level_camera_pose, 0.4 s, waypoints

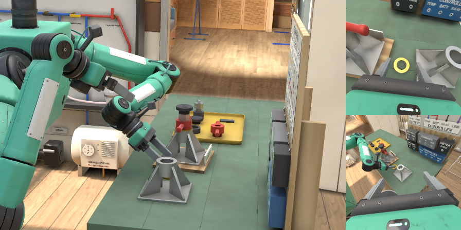R -134 340 1357, 57 57 58, 70 2 -71, 110. L -6 628 1678, 74 67 -13, -18 1 -98, 70. Camera 1559, 1 28 96, 100 -3 0
R467585589557557558570502429110 L499657669574567487482501402070

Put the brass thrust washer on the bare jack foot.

L503668669
